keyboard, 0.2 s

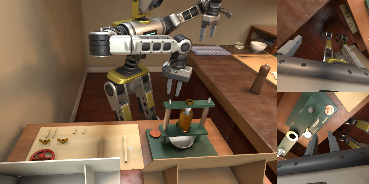R 170 424 683, 0 100 0, -89 0 45, 27. L 406 292 1079, 0 100 0, -69 0 -72, 110. Base. Camera 703, 3 54 84, 100 -5 0

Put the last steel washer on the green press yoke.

R> a37 f29 w4 e7
